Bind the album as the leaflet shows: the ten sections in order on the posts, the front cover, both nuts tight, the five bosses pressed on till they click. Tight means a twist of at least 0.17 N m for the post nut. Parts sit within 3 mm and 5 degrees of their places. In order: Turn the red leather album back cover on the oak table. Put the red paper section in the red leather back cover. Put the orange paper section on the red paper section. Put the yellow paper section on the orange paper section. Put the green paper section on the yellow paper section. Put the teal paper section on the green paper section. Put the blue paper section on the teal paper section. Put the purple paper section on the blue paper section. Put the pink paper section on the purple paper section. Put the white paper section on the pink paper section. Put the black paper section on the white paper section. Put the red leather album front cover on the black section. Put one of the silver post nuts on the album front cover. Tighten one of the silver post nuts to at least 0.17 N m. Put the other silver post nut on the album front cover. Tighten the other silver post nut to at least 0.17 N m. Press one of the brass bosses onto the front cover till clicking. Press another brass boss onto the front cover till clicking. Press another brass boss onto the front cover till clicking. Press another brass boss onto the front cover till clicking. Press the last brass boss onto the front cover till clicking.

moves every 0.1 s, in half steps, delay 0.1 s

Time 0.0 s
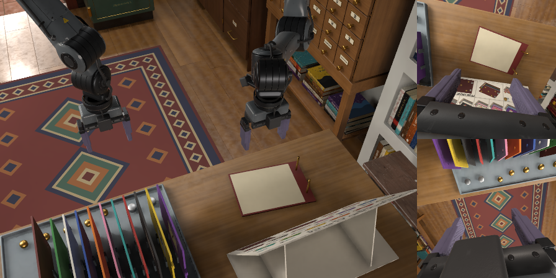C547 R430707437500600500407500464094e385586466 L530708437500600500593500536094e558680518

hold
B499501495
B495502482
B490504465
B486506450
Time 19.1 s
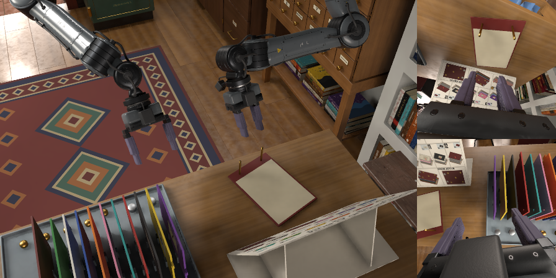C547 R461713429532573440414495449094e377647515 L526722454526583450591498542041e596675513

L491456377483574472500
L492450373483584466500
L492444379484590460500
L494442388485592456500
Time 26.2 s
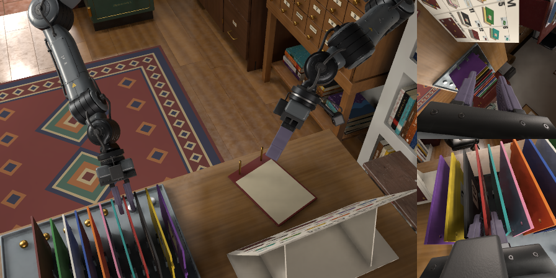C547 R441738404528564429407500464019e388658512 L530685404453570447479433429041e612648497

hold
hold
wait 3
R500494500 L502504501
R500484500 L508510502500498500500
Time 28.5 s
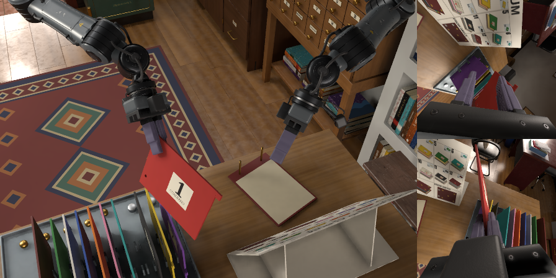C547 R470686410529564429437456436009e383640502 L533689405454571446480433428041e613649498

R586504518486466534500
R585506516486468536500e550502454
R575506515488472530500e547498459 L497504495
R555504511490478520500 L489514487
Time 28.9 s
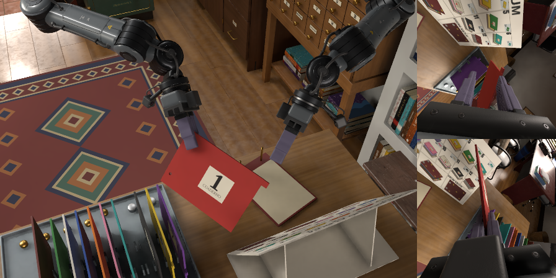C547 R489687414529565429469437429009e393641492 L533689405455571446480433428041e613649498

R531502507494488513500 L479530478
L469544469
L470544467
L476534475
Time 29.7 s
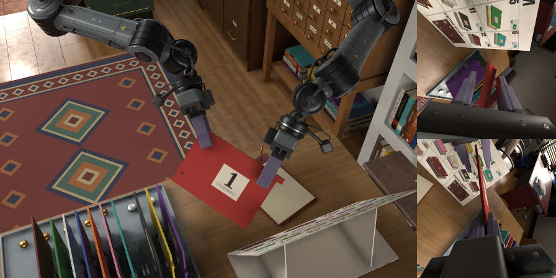C547 R495688416530564429480432429009e399641488 L525700396454571446480433428041e603653493

hold
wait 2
L500500500502500501460
hold
hold
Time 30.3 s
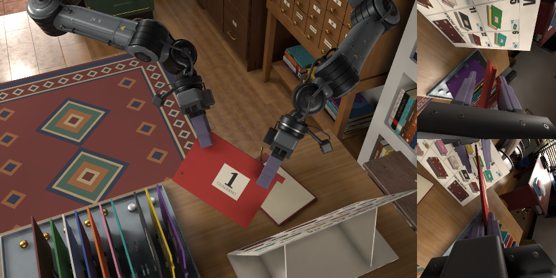C547 R495688416530564429480432430009e398641488 L525700396454571447480433428041e603653493

hold
hold
hold
hold
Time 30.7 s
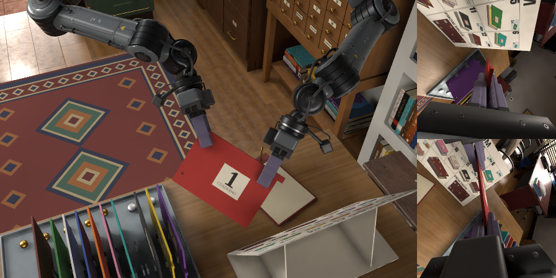C547 R495688416530564430480432429009e398641488 L525700396454571447480433428009e603653493

hold
R500500500500502500521
hold
hold
R499500498
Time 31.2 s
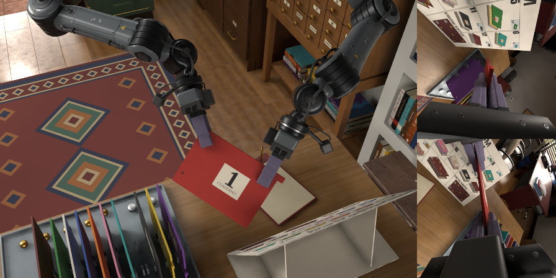C547 R495688416530565430480432429024e399641488 L525700396454571447480434428009e603653493

hold
R500500500
R498494508
R493482519
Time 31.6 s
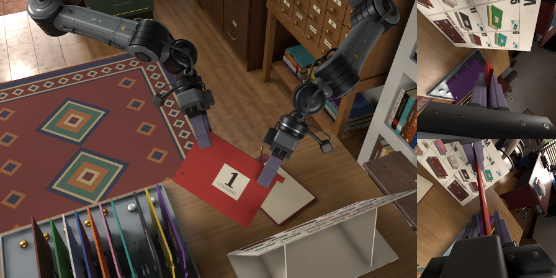C547 R495688416529565429480432429030e399641488 L525700396455571447480434428009e603653493

R486470536
R480462550
R482468557 L507506506495502503500
R491486556502502499500 L518518516488504505500
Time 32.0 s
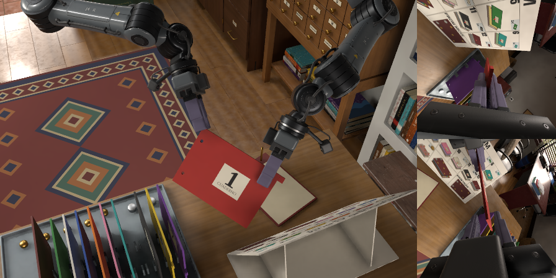C547 R491681424530564429479432430030e395640490 L525700396454571446480433428009e603652493

R500504552505502497500e495500505 L534536533481506509500
R503514549505504497500 L550554545471508515500
R506524545507506496500 L559566556466512517500
R511538543513510491500 L564568562462512518500
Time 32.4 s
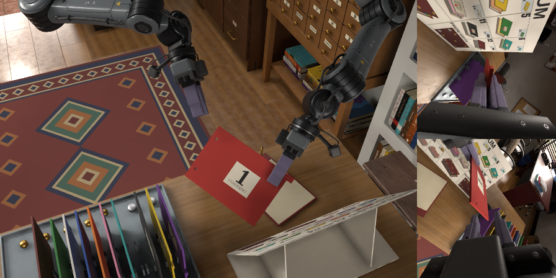C547 R491682436529566431476435428030e393640492 L534709404446557438483421442009e613659506

R514550537520518487500 L564566560460512518500
R519564535528524481500 L564568560462512518500
R524570532533526478500 L563568557464512517500
R525572530533528478500 L554566551467510516500
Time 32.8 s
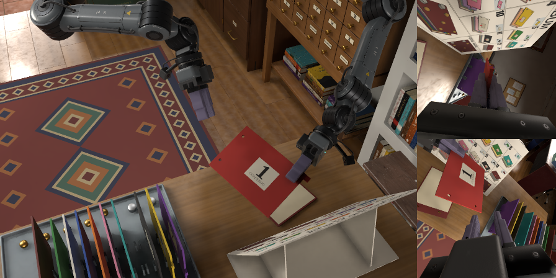C547 R495694444528574439458452423030e397648493 L548724417434530432490406468009e621665525

R523572529533528478500e524534509 L544562542471508513500
R522572531533528478500 L536560535476506510500
R520560526528524481500 L529558529481506509500
R515544521521516485500 L528556527483506510500
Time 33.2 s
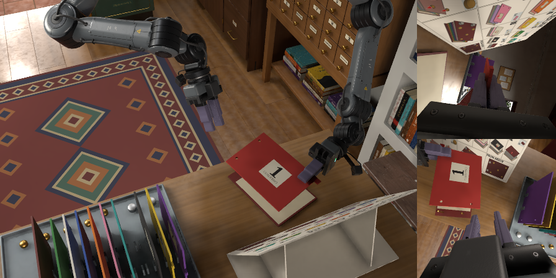C547 R501711451530583454435482426030e404658496 L558740427427508432498400490009e613674530

R509524511513510491500 L523548523485504508500
R503510503 L516536517488504505500
L510520509493502504500
hold
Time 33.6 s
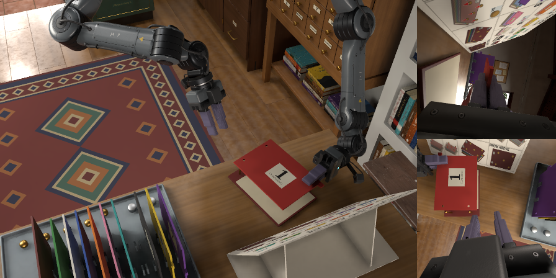C547 R502714453531585457431489429030e405660497 L562748431425499434501400500009e603679526

hold
hold
hold
L500500500
hold
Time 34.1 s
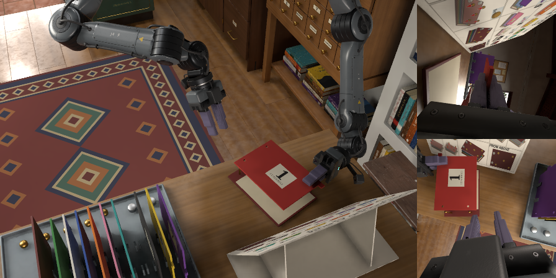C547 R502714453531585457431489428030e405660497 L563748431425499434502400500009e601679525

R491500495501500498489 L497502503
R473500486499504498500 L491504510500500500500
R447502473497508497500 L486508515501500498500
R425502458494510492500 L487508517
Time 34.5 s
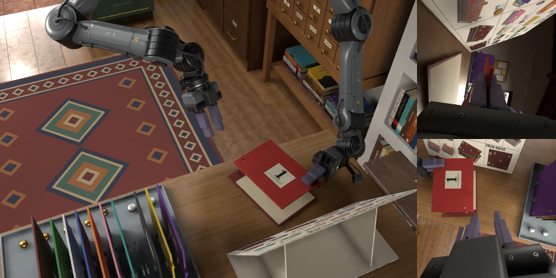C547 R498714450531584456429490430029e402659499 L561749433425499434502400500009e602680526

R408502449493512490500 L490504512
R401502447492512492500e427464544 L492502506498502499500
R401502445492514492500 L498502501
R402502443493514490500 L501504498
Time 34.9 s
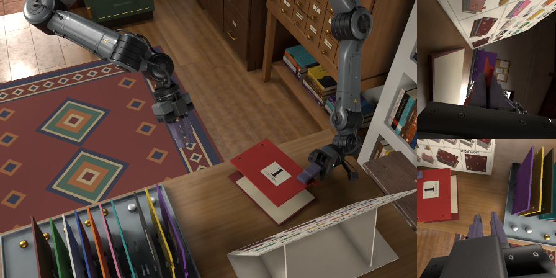C547 R475715438532579448422491439019e384651510 L559750435424500435500400501009e602680528

R403504446493514490500 L500508500
R401504445492514492500 L498508501
R404506448494512492500 L500508500
R410510452494512492500 L500510500
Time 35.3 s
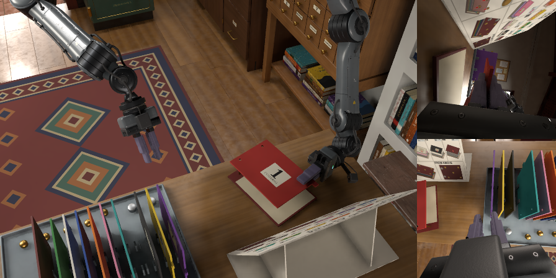C547 R456716427532574441416494446019e377647516 L559751435424499435501400500009e600681527

R417516454494512492500e486486515 L500510500
R421522457493512494500 L500506500
R423522458493512494500 L501504498
R422524459494510492500
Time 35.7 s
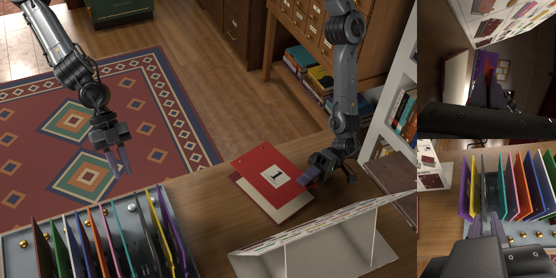C547 R436720416530570435411496455019e374645520 L559753435424499435501400500009e596681525

R423524458494510492500
R425524458495512495500
R437520466495510495500
R453514474495506495500
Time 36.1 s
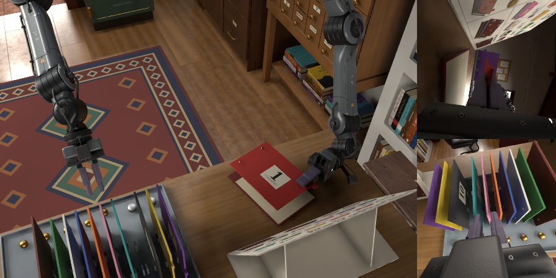C547 R420725407529565430408500462019e375647520 L559754435424500435500400500009e596681524

R471510486499504498500
hold
hold
R500500500
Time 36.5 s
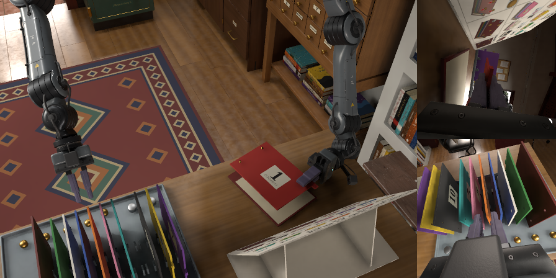C547 R416726405528564429407500464019e375647520 L560754435424500435500400500009e596681524

hold
R501504498
R503510497 L500500500501498498500
R505520489 L500500500498498493500
R507532481 L501500502496500491500
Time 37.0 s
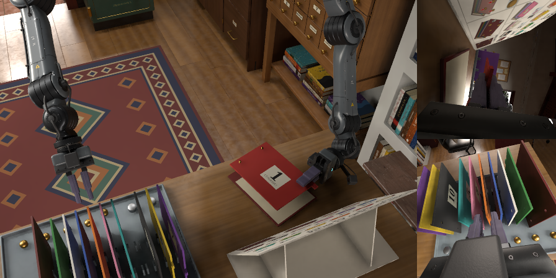C547 R416728405528564429407500464019e377649518 L559754435425501434499400501009e598681526

R512536472 L499500502496500491500
R514536464 L499502502495500488500
R514530464 L499502502495500488500
R509522474 L500500500495500488500
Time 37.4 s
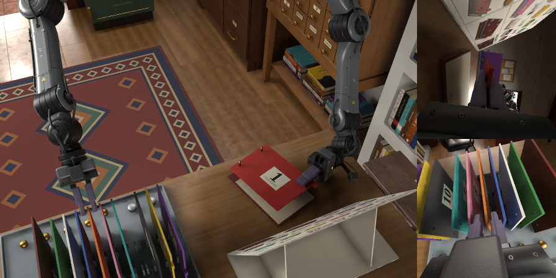C547 R418735399528564429407500463019e383654513 L559754435425504434491400504009e600680527

R506514485 L500500500496500491500
R502506494 L500500500498500493500
L500500500499500496500
hold
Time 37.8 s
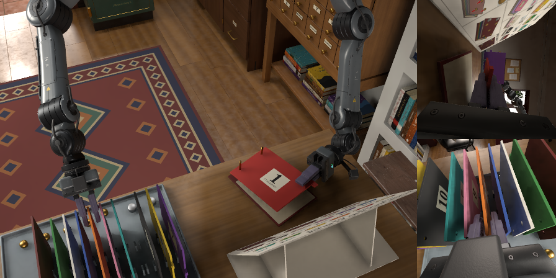C547 R420738395528564429407500464019e387656510 L559754435426508434483402507009e604679528

hold
R500500500500500500481 L499500502500500500540
Re497494497 L499500502500500500540
L500500500500500500540
L500500500500500500540
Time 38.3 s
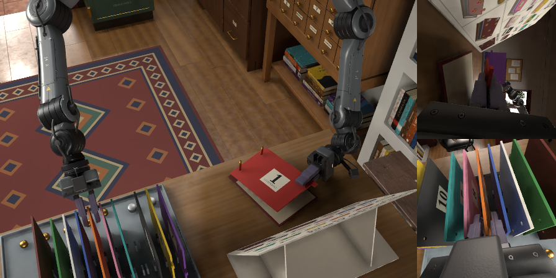C547 R420738395528564429407500464019e387655509 L559754435426509433483402507009e604679528

L500500500500500500540
L500500500500500500529
hold
hold
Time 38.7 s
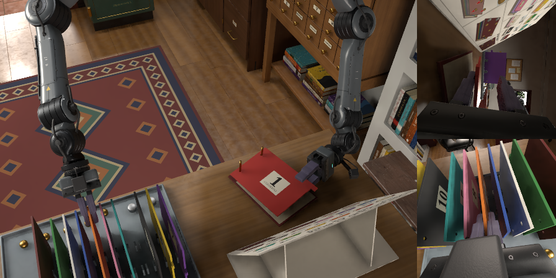C547 R420738395528564429407500464009e387655509 L559754435426509433483402507049e604679529

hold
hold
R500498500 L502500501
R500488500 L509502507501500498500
